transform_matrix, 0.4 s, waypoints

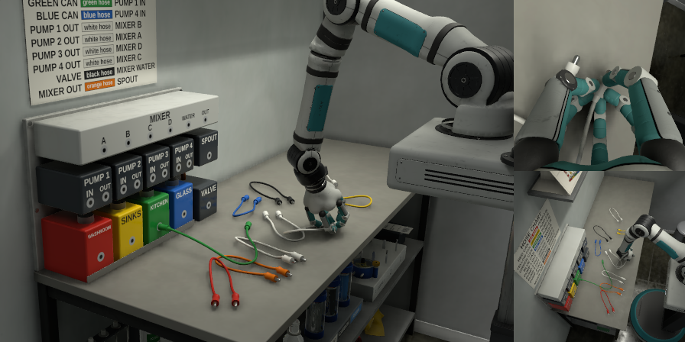R 436 -267 20, -20 -49 -85, -79 60 -16, 12, tips 0 -13 143, 20 -7 145, 8 10 142, -8 13 143, -14 -6 143. Base. Camera -116 1213 641, 46 -84 -29, -87 -49 3
matrix: -0.587 -0.786 -0.195 0.436 -0.634 0.596 -0.492 -0.267 0.503 -0.165 -0.848 0.020; gripper: 0.012; thumb: 0.000 -0.013 0.143; index: 0.020 -0.007 0.145; middle: 0.008 0.010 0.142; ring: -0.008 0.013 0.143; little: -0.014 -0.006 0.143
base: 0.000 0.000 0.000

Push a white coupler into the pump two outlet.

matrix: -0.587 -0.786 -0.195 0.435 -0.634 0.596 -0.492 -0.267 0.503 -0.165 -0.848 0.056; gripper: 0.000; thumb: 0.000 0.000 0.135; index: -0.006 0.002 0.129; middle: -0.004 -0.005 0.129; ring: 0.004 -0.006 0.129; little: 0.007 0.002 0.129
